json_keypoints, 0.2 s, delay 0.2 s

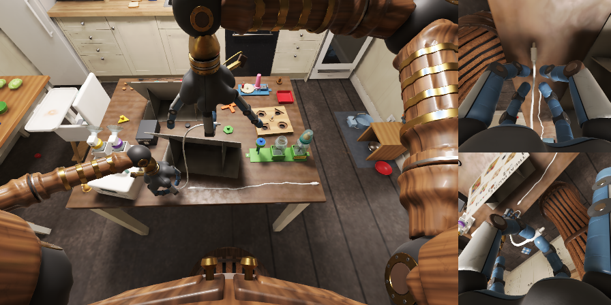R 469 50 516, 0 -1 -100, -100 1 0, 6, tips 0 -12 163, 129 0 171, 0 13 163, -116 0 177. L 472 274 62, 0 -17 -99, 72 69 -12, 32, tips 0 26 178, 25 0 179, 0 -25 179, -25 0 179. Base. Head 0 57. Camera 107 4 939, 54 0 -84, 0 -100 0
{"right": {"points": [468.2, 50.7, 636.2, 481.3, 49.6, 516.2, 455.7, 49.8, 516.1], "thumb": [0.0, -12.1, 162.9], "index": [129.4, -0.3, 170.9], "middle": [0.0, 13.1, 163.0], "ring": [-116.1, -0.3, 176.8]}, "left": {"points": [472.6, 294.2, 180.6, 490.9, 291.3, 59.2, 453.8, 255.9, 65.5], "thumb": [0.0, 26.0, 178.5], "index": [25.2, 0.0, 178.5], "middle": [0.0, -25.2, 178.5], "ring": [-25.2, 0.0, 178.5]}, "base": [0.0, 0.0, 0.000], "head": [0.001, 0.999]}

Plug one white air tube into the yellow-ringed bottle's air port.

{"right": {"points": [468.8, 53.8, 639.1, 479.1, 53.3, 519.2, 459.1, 53.5, 519.1], "thumb": [0.0, -8.0, 159.9], "index": [129.6, -0.3, 170.8], "middle": [0.0, 6.9, 158.7], "ring": [-116.4, -0.3, 176.6]}, "left": {"points": [472.7, 293.0, 179.7, 491.0, 290.4, 58.3, 453.8, 254.8, 64.5], "thumb": [0.0, 25.3, 178.0], "index": [25.5, 0.0, 178.5], "middle": [0.0, -25.5, 178.4], "ring": [-25.5, 0.0, 178.5]}, "base": [0.0, -0.2, 0.000], "head": [-0.002, 0.999]}
